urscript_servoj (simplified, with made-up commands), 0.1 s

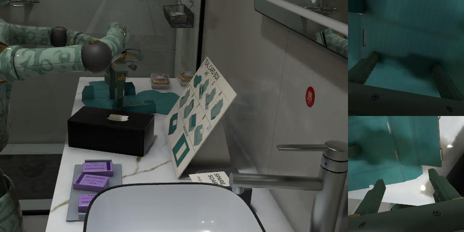R joints 116 38 -95 102 133 -105 98, 526 -151 121, 1 6 -100, -2 -100 -6, 77. L joints 98 10 -88 70 117 -106 92, 591 30 15, 1 0 -100, -3 -100 0, 95. Torso joints 197. Base. Camera -17 -1657 658, 43 82 -37, 89 -45 5
right: servoj([2.0301, 0.6620, -1.6559, 1.7848, 2.3228, -1.8279, 1.7145])
right: rq_move(76)
left: servoj([1.7091, 0.1694, -1.5422, 1.2219, 2.0371, -1.8577, 1.6133])
left: rq_move(34)
set_torso([0.197])
set_base([0.000, 0.000, 0.0000])

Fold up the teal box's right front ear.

right: servoj([1.9798, 0.7201, -1.6679, 1.9187, 2.2574, -1.7767, 1.7297])
right: rq_move(69)
left: servoj([1.6920, 0.1614, -1.5510, 1.2065, 2.0217, -1.8501, 1.6026])
left: rq_move(32)
set_torso([0.196])
set_base([0.000, 0.000, 0.0001])
